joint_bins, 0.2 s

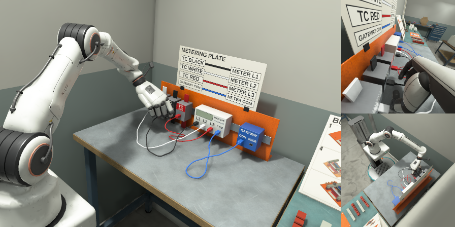R joints -26 47 71 -70 88 124, 758 150 74, 39 -5 -92, -15 -99 -1, 24, tips 23 35 157, 23 99 159, 9 62 99, -14 58 89, -31 57 79. Torso joints 513. Base. Camera -101 -543 596, 72 55 -42, 63 -77 8

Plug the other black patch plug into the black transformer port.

128 124 131 128 129 127 58 128 127 128 128 127 128 128 128 128 128 128 128 127 128 129 128 128 128 128
